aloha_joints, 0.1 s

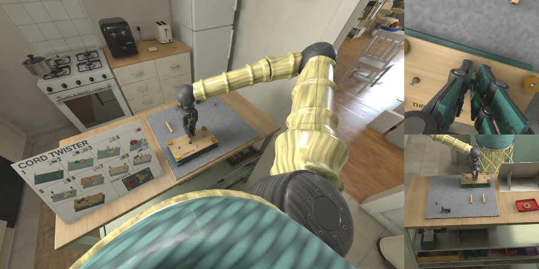R joints 111 65 58 127 -91 -74 66, 570 -297 1007, 0 0 -100, -10 -100 0, 10. Torso joints 751. Base. Head -36 50. Camera 113 -46 1596, 52 -38 -76, -59 -81 0
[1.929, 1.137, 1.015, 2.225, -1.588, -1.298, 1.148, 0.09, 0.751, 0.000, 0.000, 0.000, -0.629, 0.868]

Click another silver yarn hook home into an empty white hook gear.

[1.919, 1.132, 1.006, 2.222, -1.603, -1.283, 1.151, 0.00, 0.751, 0.000, 0.000, 0.000, -0.629, 0.867]
